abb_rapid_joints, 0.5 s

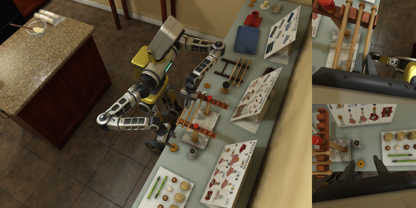R joints 90 108 -82 133 -92 70 17, 338 -389 263, 45 8 -89, 17 -98 0, 55. L joints 93 12 -92 116 -95 62 17, 298 -112 230, 1 -44 -90, -100 -3 0, 10. Torso joints 461. Base. Camera 633 -856 1572, -33 42 -84, 87 49 -10
T_ROB_R: MoveAbsJ [90.3,107.9,-82.3,133.1,-92.0,69.6,16.5], vmax, fine, tool0;
T_ROB_R: g_MoveTo 54.6;
T_ROB_L: MoveAbsJ [93.3,11.9,-92.3,115.8,-95.5,62.0,17.3], vmax, fine, tool0;
T_ROB_L: g_MoveTo 10.4;
Set_torso [461.0];
Set_base [0.0,0.0,0.0];

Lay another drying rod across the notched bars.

T_ROB_L: MoveAbsJ [93.5,11.5,-92.4,115.5,-95.2,62.4,17.3], vmax, fine, tool0;
T_ROB_L: g_MoveTo 29.2;
